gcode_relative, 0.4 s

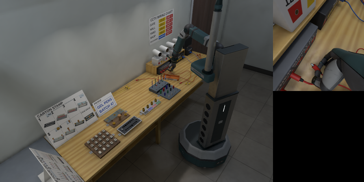R 590 140 26, 1 61 -79, 28 -76 -59, 0, tips 18 36 105, 18 57 108, 7 45 62. Base. Camera -1148 1184 1243, 76 -27 -59, -38 -92 -6

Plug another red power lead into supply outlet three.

G91 G1 X8.1 Y5.7 Z-5.2 A-0.1 B-0.4 C1.1 S0.0
M100 (thumb) -1.2 -7.0 4.8
M100 (index) -1.3 4.9 3.6
